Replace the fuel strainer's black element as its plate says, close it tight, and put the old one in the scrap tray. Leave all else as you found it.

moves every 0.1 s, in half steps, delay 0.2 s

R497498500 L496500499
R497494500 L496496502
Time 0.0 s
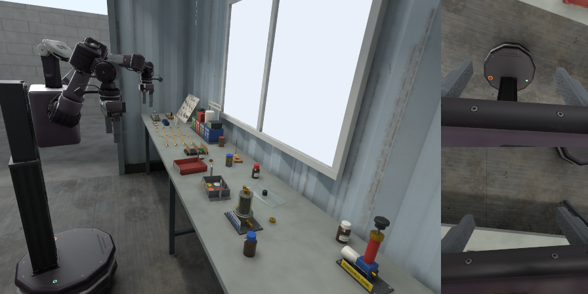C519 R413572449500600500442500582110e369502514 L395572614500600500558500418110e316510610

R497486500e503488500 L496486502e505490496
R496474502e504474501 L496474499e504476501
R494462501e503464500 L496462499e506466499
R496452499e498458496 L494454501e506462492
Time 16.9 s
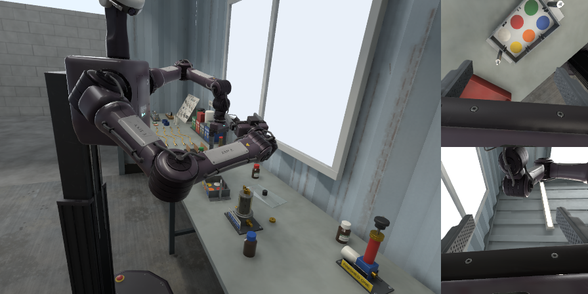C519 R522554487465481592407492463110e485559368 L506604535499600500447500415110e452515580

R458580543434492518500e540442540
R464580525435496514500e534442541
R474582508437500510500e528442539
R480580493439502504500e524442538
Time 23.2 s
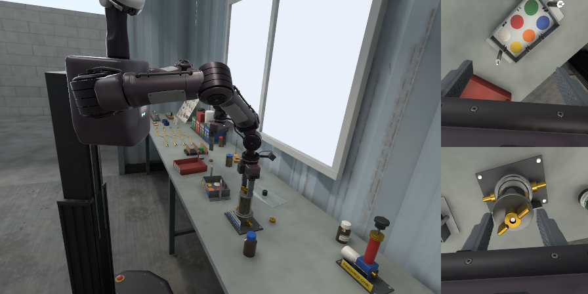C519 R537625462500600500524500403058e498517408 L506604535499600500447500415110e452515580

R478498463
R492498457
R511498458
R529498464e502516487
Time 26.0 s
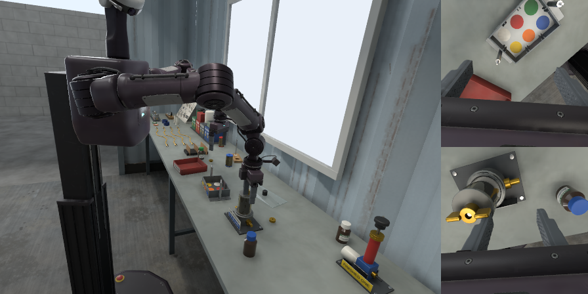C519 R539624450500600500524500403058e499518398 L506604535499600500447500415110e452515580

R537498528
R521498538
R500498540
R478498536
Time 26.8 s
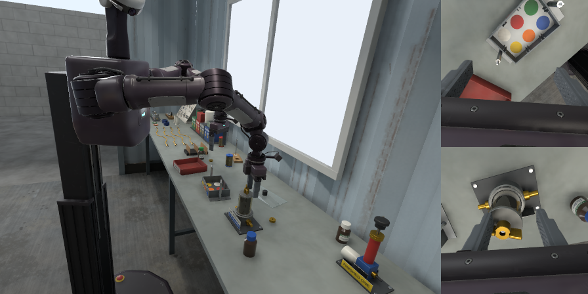C519 R541624462500600500523500403058e499520408 L506604535499600500447500415110e452515580

R460498463
R481498456
R502498454
R524500461
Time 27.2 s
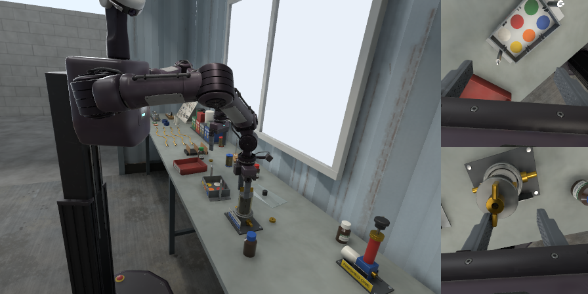C519 R533624455500600501524500403059e499517399 L506604535499600500447500415110e452516580

R540500473
R547498490
R547498508
R539498524
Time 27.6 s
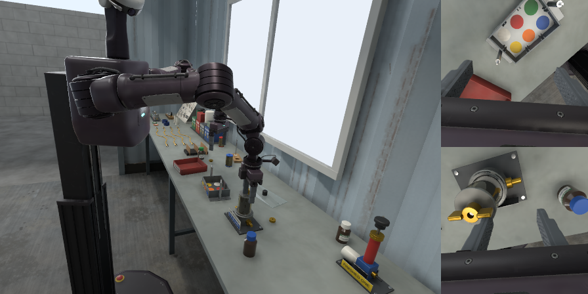C519 R540624451499600501524501403058e499518399 L506604535499600500447500415110e452516580

R527498538500500497500
R504498541
R484498538 L497498498
R466496529
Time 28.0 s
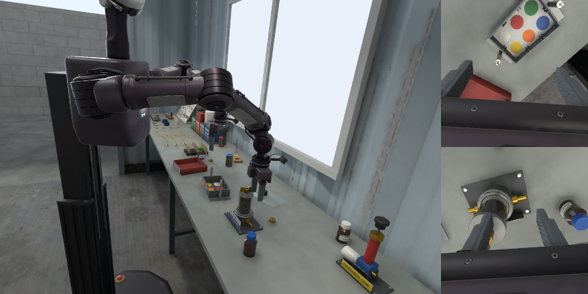C519 R546624457500600500524500403057e499521409 L506604535499600500447500415110e452516580

R452498517
R446498499
R447498480
R458498466
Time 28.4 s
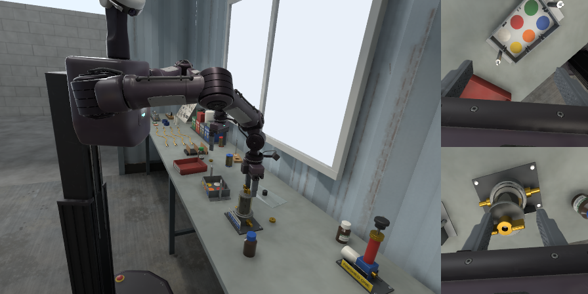C519 R537624461501600500524500403058e499519407 L506604535499600500447500415110e452516580

R476498455
R499498454
R518500459e498492489
R537500470e500496510
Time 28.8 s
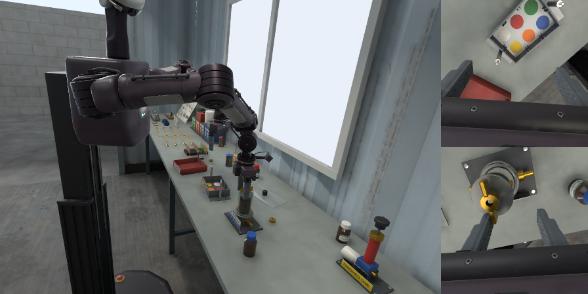C519 R533624454501600500524500403059e499518397 L506604535499600500447500415110e452516580

R548498486e503512522
R548498506e504516538
R543498522
R529498534
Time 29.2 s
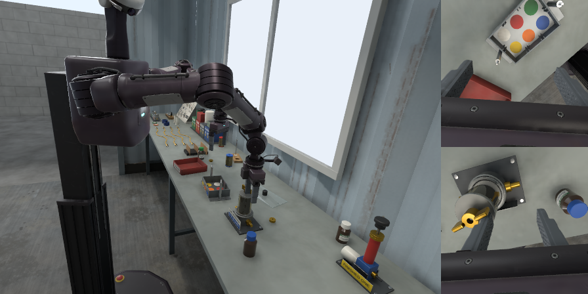C519 R542624451500600500524500403058e499518401 L506604535499600500447500415110e452515580

R510496540
R487496538
R468498533
R454498518
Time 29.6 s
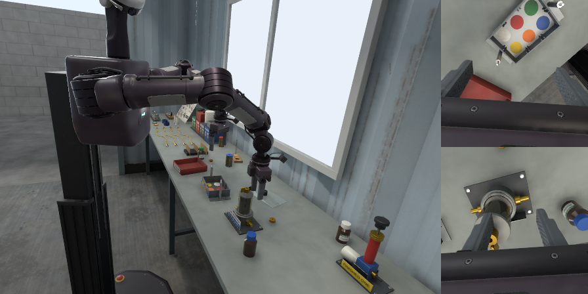C519 R546624459500600500524500403057e499520409 L506604535499600500447500415110e452515580

R448498503
R456498489
R474498485
R496500505
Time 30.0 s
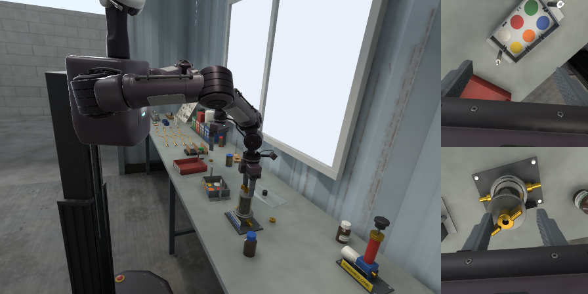C519 R536623461501600500524500403058e499519405 L506604535499600500447500415110e452515580

R514500525
R510500523
R501498508
hold
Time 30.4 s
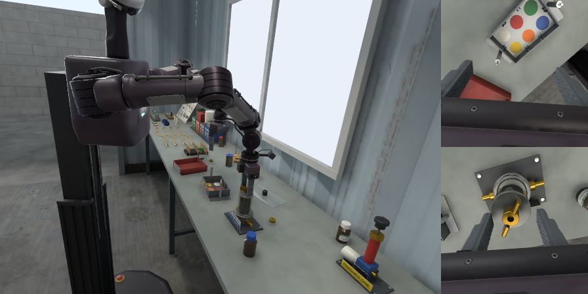C519 R538624465500600500524500403058e499520409 L506604535499600500447500415110e452515580

R498498493500500500460
R498498496500500500460
R498498499500500500460
R497500500500500500460
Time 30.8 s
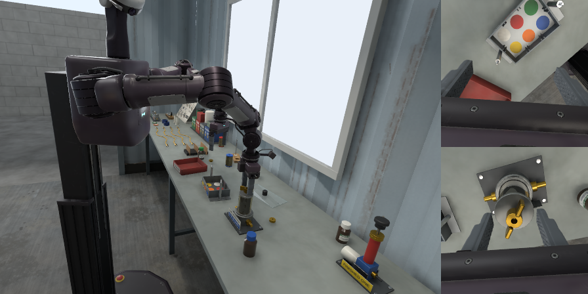C519 R538623464500600500524500403056e499520409 L506604534499600500447500415110e452515580

R497500498500500500460
hold
hold
hold
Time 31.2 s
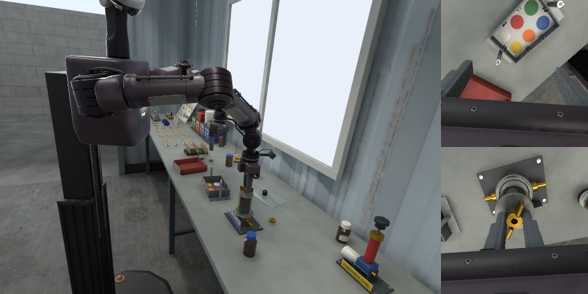C519 R538624464500600500524500403020e499520409 L506604535499600500447500415110e452515580

hold
R497494498
R497490498
hold
R498496496
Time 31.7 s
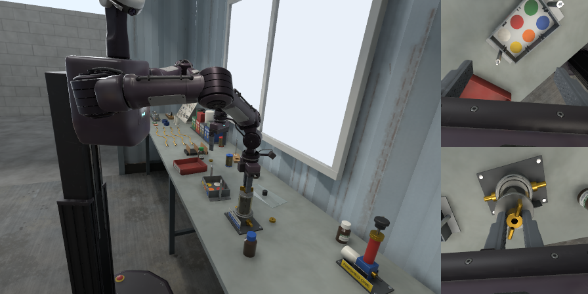C519 R538623464500600500524500403020e499519409 L506604535499600500447500415110e452515580

hold
hold
hold
hold
hold
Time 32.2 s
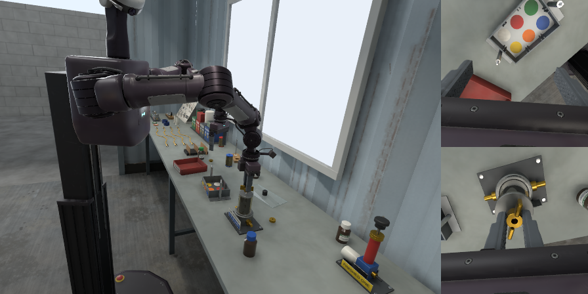C519 R538622464500600500524500403020e499519409 L506604535499600500447500415110e452515580

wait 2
R498482496
R498466496 L498498496498500499470
R498456493 L502500484
R498450489 L509502472
R504448461 L520506450
R511452428 L527510430
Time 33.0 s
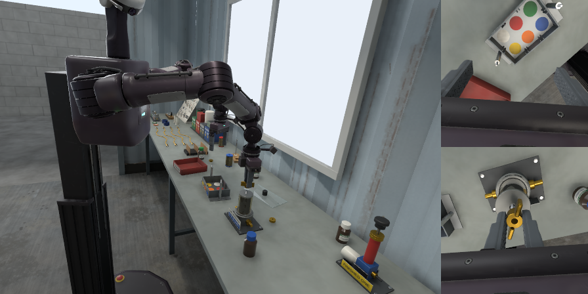C519 R538615464500600500524500403020e498514407 L507604533500600499447499415110e455515579

R514466408 L532512417
R515482396e488480433 L537510410501502498500e574494435
R515490394e485484436 L536512409e571496428
R515492396e484490441 L534512411e565504426
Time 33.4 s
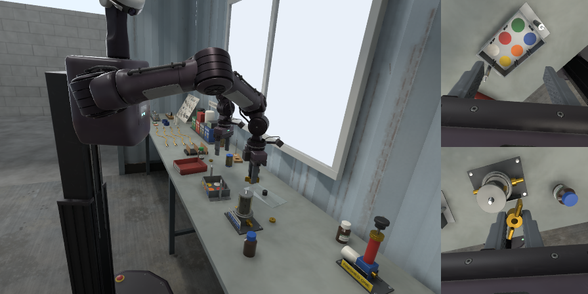C519 R541607448500600500524500403020e496508392 L514607517500600500447500415080e470514568

R515492396e485496444 L535512414e559508424
R515494396e484510441 L536514415e554510421
R515494396e484514445 L536514412e550512417
R515494394e482506454 L537512410e543516412
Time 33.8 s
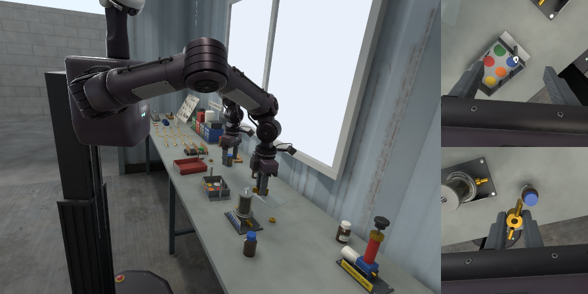C519 R545605424500600500524500403020e492507377 L522610498500600500446500416080e483515551

R516492395e482504461 L536512412e539520412
R516492399e486516462 L534512415e528518409
R515494404 L530512423498500499500e522516414
R512494414 L528510436e515516424
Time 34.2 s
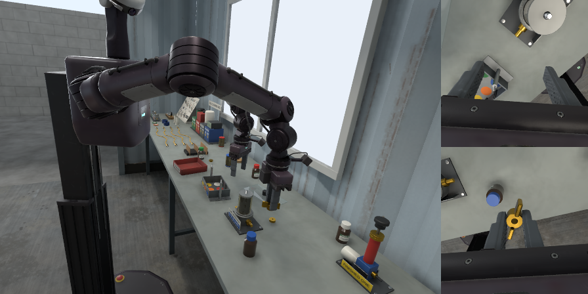C519 R550604401500600500524500403020e487508365 L531614478500600500446500416080e491518532

R507492440 L517506458
R504494465 L508502479
R500496487 L502500494
hold
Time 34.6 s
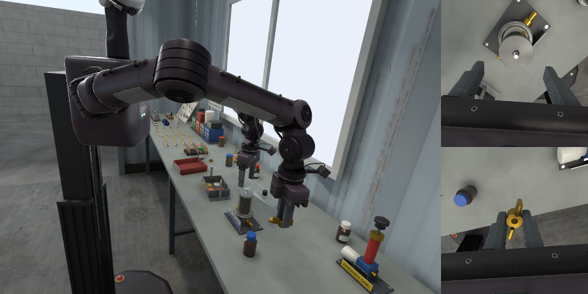C519 R553604383500600500524500403020e484509361 L537616464500600500446500416080e493520520

L498498503
hold
R497498500
hold
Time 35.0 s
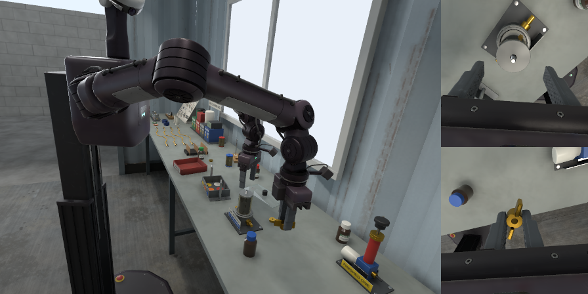C519 R553603383500600500524500403020e484509361 L537616464500600500446500416080e493521519

R496498505
hold
hold
hold
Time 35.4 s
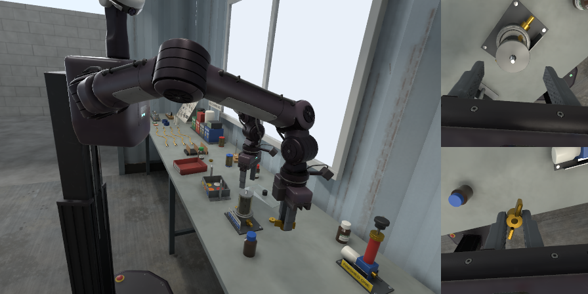C519 R553603383500600500524500403020e484509361 L537616464500600500446500416080e493521519

hold
L498516503
L498536503
L498550503
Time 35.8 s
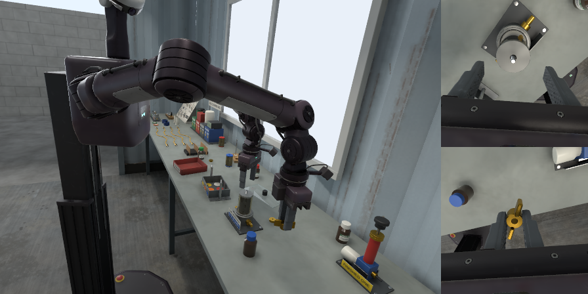C519 R553603383500600500524500403020e484509361 L537617464500600500446500416080e494521519

L498554503
L498552503
L496548502
L496542502
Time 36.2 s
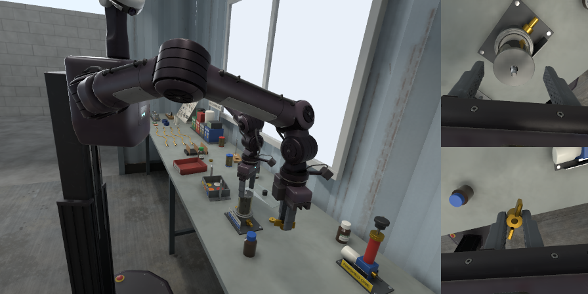C519 R553604383500600500524500403020e484509361 L538629464500600500446500416080e494529517

L499534502
L499518502
hold
hold
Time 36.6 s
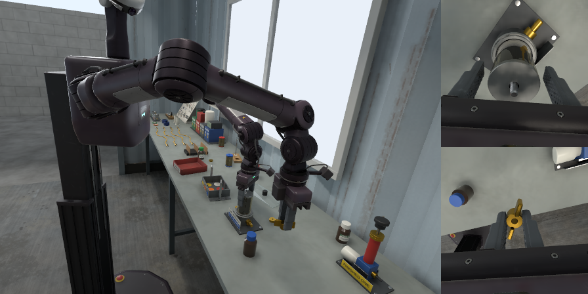C519 R553603383500600500524500403020e484509361 L538637464500600500446500416080e494533516

L496498502500498500460
L496498502500498500460
L496498502500500500460
hold
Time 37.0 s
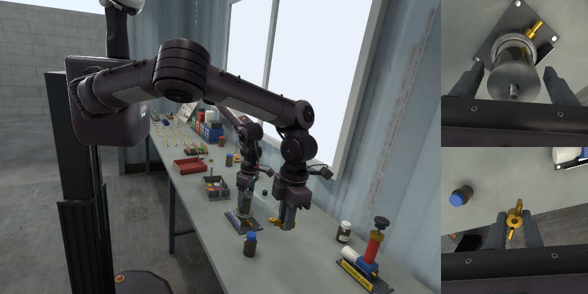C519 R553603383500600500524500403020e484509361 L538637464500600500447500415080e494534515

L498498503500500500460
L496498502500500500460
L496498502500500500490
L496498502500500500490
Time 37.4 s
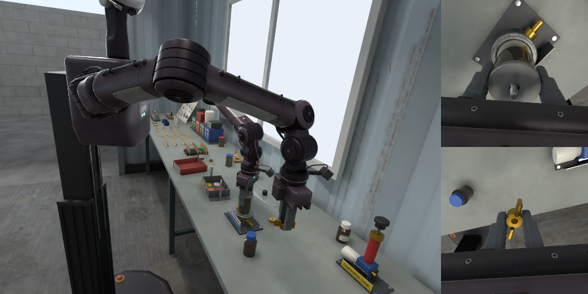C519 R553603383500600500524500403020e484509361 L538637464500600500447500415057e494534515

L498498503500500500490
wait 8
L495476504e502484497
L495454504e503470502
R495496504 L498440503e502466507
L496432502e499466504
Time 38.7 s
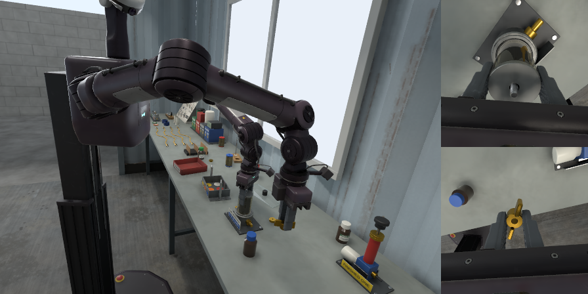C519 R553604383500600500524500403020e484509361 L538633465500600500447500415057e494530517

L496428502e498464509
L496430502e497464500
L496432502e496466502
L499430504e493456502
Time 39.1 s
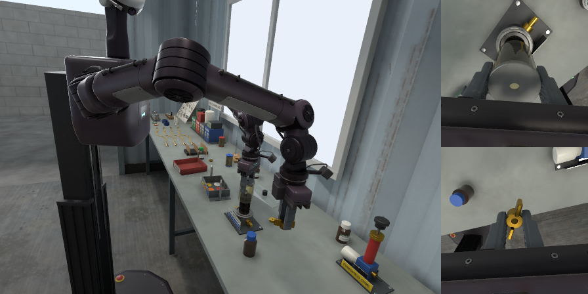C519 R553603383500600500524500403020e484509361 L537617465500600500447500415057e494521519

L500440523e491454508
L506452545e490462520
L512468574
L518480596
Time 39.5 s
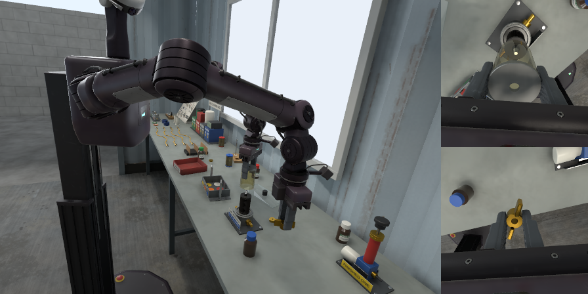C519 R553603383500600500524500403020e484509361 L538605468500600500447500415057e491511523

L519494604
L519506602
L518526593e490512540
L513550582e496530532
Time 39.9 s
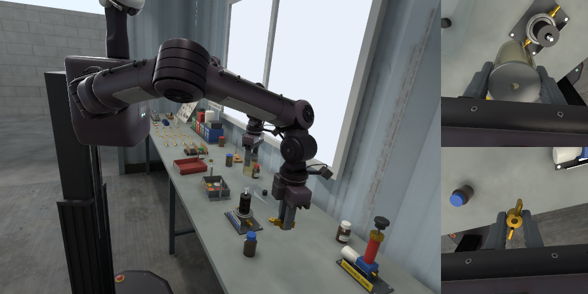C519 R553603384500600500524500403020e484509361 L543602491500600500447500415057e488510537

L510572563e504548518
L508588543e509552502
L503594522e512554491
L498592509e513556482
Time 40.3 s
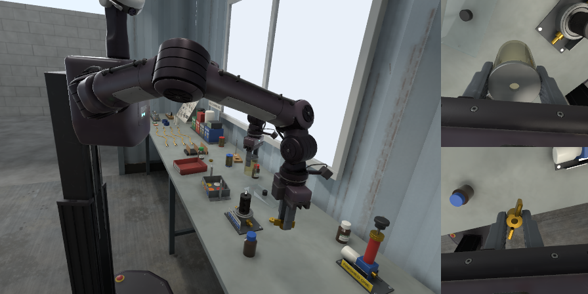C519 R553603383500600500524500403020e484509361 L546615504500600500447500415057e488518542

L496588502e514554475
L497582500
L498568499
L497556500
